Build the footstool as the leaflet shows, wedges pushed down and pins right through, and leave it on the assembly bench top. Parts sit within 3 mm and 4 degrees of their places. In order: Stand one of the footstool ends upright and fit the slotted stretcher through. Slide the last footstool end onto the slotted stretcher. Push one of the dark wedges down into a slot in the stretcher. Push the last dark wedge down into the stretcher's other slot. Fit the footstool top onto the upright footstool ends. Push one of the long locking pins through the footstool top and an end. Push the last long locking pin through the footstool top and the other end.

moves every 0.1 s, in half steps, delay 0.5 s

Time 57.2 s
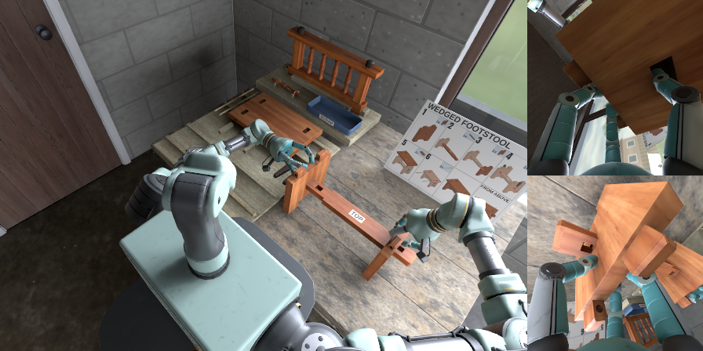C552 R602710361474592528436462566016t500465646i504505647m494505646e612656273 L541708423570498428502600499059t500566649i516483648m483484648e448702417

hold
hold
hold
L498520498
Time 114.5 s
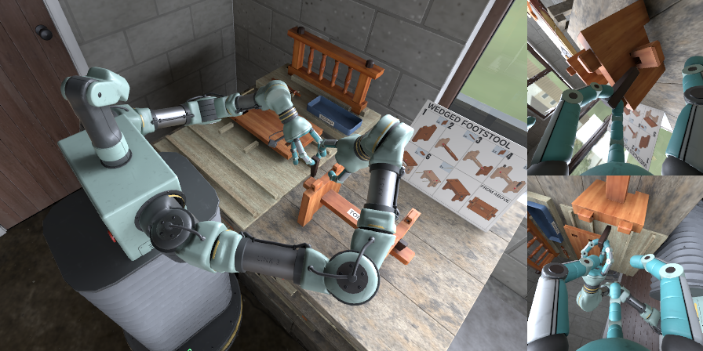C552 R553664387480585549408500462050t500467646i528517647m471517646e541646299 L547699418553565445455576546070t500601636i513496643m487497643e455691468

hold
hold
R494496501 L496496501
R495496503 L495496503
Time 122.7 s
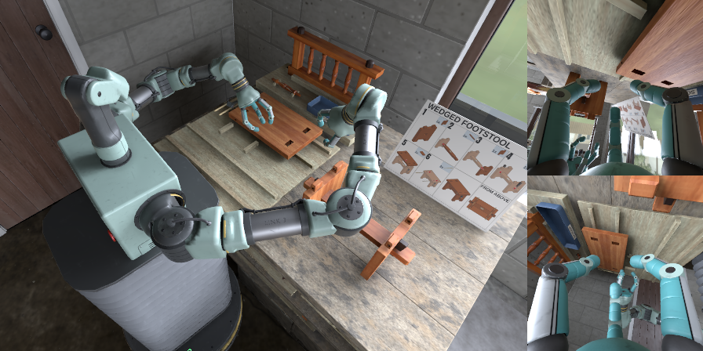C552 R556678436483585549405500468050t500467646i528517647m471517646e547650343 L503710481551578464501541591050t500533646i529484646m472484647e404683502

R487588581 L464524614523516495500
R486590577 L465528612524516497500
R485590573 L468530614524516497500
R484600575 L468536626526518496500
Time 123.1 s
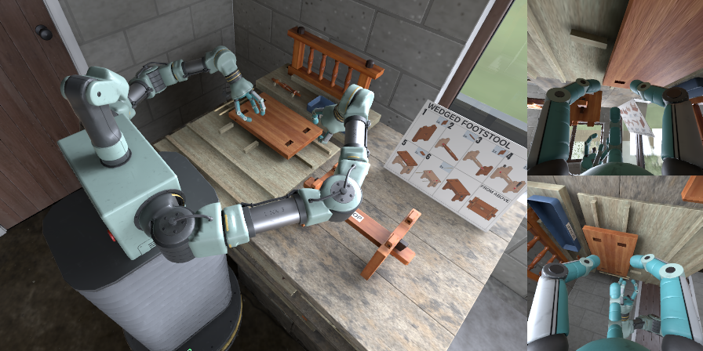C552 R555689450483585549405500468050t500467646i528517647m471517646e544656356 L496713499551581469510530595050t500533646i529484646m472484647e398680503

R483614580 L469540636528520496500
R482614576 L472538631526520496500
R484600565 L476534612522516497500
R489566541 L483520573516512499500
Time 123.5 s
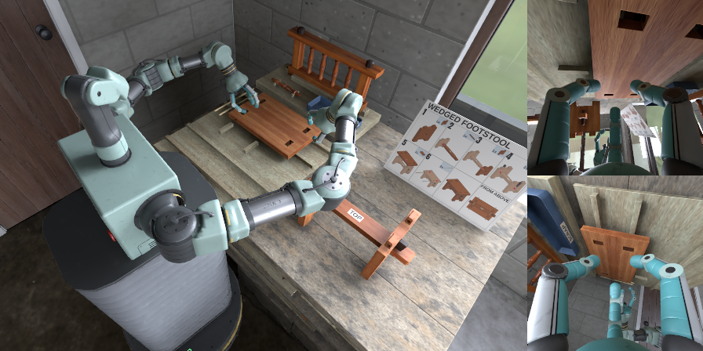C552 R553703462483585550405500468050t500467646i528517647m471517646e540663367 L491717516550583474519518596050t500533646i529484646m472484647e397678504

L490510537510506500500
hold
hold
hold
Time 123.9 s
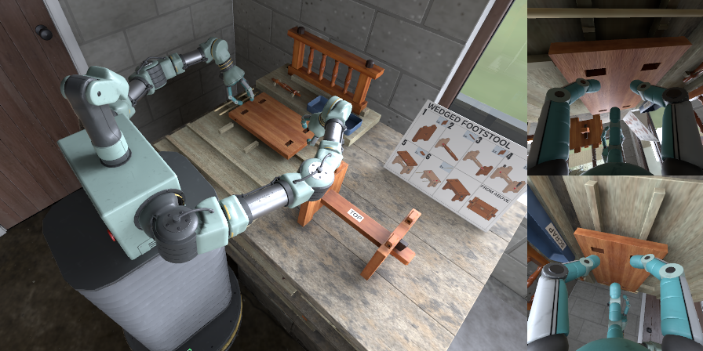C552 R551720475483585549405500468050t500467646i528517647m471517646e532671381 L487724537550584480529505595050t500533646i529484646m472483647e404676503

hold
R497498497
hold
L498496492
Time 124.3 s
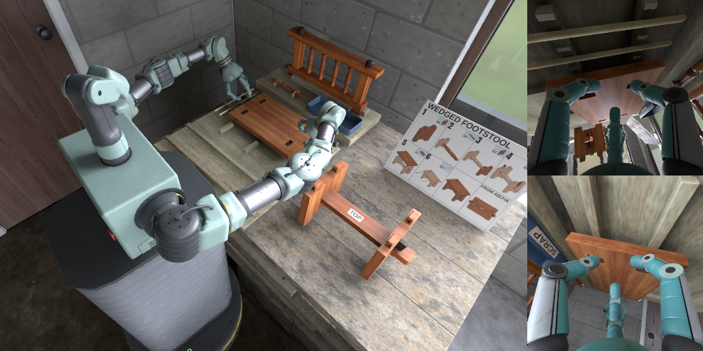C552 R550726479484585550405500468050t500467646i528517647m471517646e529673385 L485726545549585482533500594050t500533646i529484646m472483647e408675502

L500496490
hold
hold
L499496494
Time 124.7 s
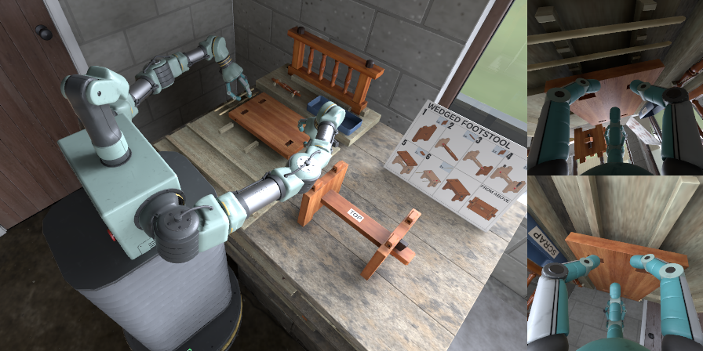C552 R550726479484585550405500468050t500467646i528517647m471517646e529673386 L485726545549585483533500594050t500533646i529484646m472483647e408675502

hold
hold
R493514495 L502512489
R491530496 L505526487
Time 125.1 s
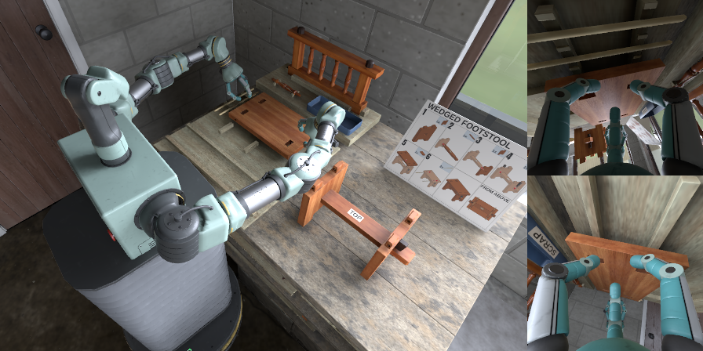C552 R550726479484585550405500468050t500467646i528517647m471517646e529673386 L485726544549585483533500594050t500533646i529484646m472483647e407675502

R491542496 L505540485
R495544495500502500500 L506542489
R495542495 L502542491
R497540495 L501540494
R497526495 L499528494
hold
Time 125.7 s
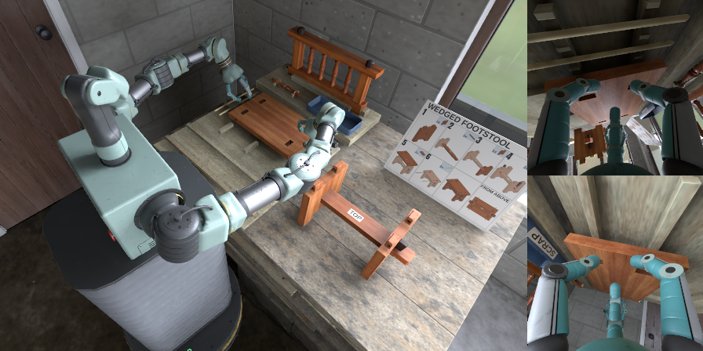C552 R549729479484585550405500468050t500467646i528517647m471517646e528675386 L486729543549585483533500594050t500533646i529484646m472483647e408677502

hold
hold
R497498495
hold
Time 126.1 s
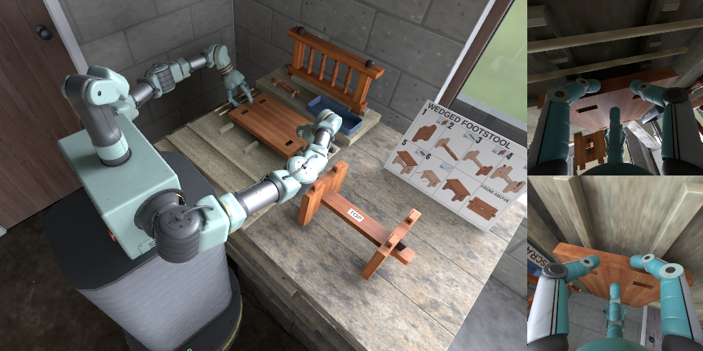C552 R549736479484585550405500469050t500467646i528517647m471517646e527679387 L486736543549585483533500594050t500533646i529484646m472483647e409680501

Li500499501
hold
R490498502 L505498487i501498501
R482496510 L514496481
R475492516m500500501 L521494473
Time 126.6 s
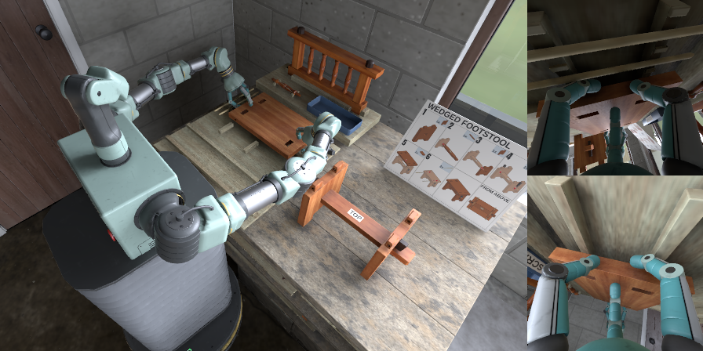C552 R549737479484585550405500469050t500467646i528517647m471517646e526679387 L486737543549585483533500594050t500533646i528484646m471484647e409681501

R473484518500498500500 L526486470i499497500
R474464514 L524466468500500498500i498496500
R477440507t500502500 L523442466t500497500i499495500
R477416489504496501500t500505499i495501499m504498499 L525418454i495499499m504502499
R478402464t500511497i488499497m509495497 L525404435499506496500t500490498i486503496m509506497
